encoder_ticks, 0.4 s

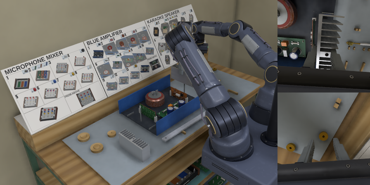R joints 21 68 12 29 -31 79 -132, 656 -414 912, 0 0 -100, 87 49 0, 42. L joints -26 63 23 59 -36 78 53, 515 -117 1016, -1 0 -100, -1 -100 0, 29. Torso joints 563. Base. Camera -377 949 1730, 65 -55 -51, -67 -74 -6
2283,2820,2184,2375,1697,2949,551,42,1747,2763,2310,2714,1633,2939,2647,29,563,0,0,2048

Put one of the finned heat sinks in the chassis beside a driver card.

2283,2820,2184,2376,1697,2949,551,42,1747,2769,2307,2716,1632,2932,2649,0,564,0,0,2048
